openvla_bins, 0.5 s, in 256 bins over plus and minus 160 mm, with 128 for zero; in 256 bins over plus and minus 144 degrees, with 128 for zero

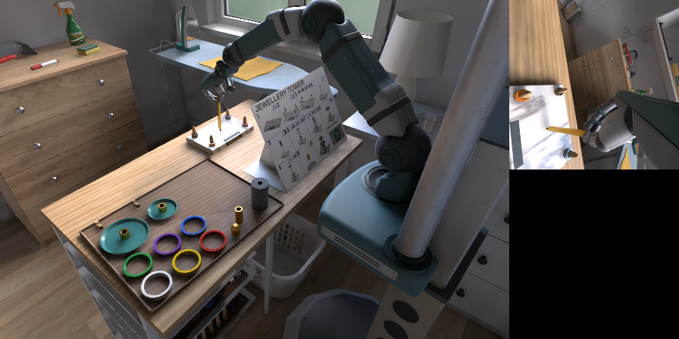R -141 -264 1238, 17 45 88, -97 -11 24, 4, tips 15 35 124, 23 51 124, 6 57 125. Base. Camera 1534, 0 -79 -61

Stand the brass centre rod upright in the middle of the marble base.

128 120 122 128 128 128 0 128 131 127 128 127 128 128 127 127 128 128 128
